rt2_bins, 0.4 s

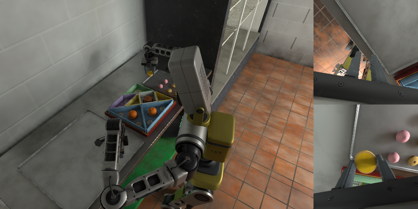R 451 -533 102, 0 -1 -100, -99 -15 0, 46. L 369 170 131, 0 0 -100, 43 -91 0, 22. Base. Camera 23 664 1031, 22 -68 -70, -96 -29 -1

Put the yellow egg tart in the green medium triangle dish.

0 155 199 128 128 128 174 151 128 128 128 128 128 128 205 128 128 128
